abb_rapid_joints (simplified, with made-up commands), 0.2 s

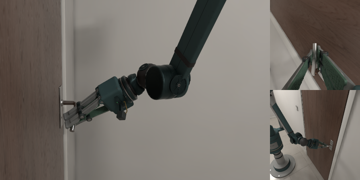R joints -24 34 149 53 62 -21, 721 543 973, 14 83 -54, -57 51 64, 14. Torso joints 168. Camera -295 436 1300, 97 -10 -21, -9 -100 3
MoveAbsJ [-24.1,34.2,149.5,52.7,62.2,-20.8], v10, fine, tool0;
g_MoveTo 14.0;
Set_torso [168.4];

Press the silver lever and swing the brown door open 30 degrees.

MoveAbsJ [-22.7,33.7,151.0,52.5,61.7,-20.4], v150, fine, tool0;
g_MoveTo 0.2;
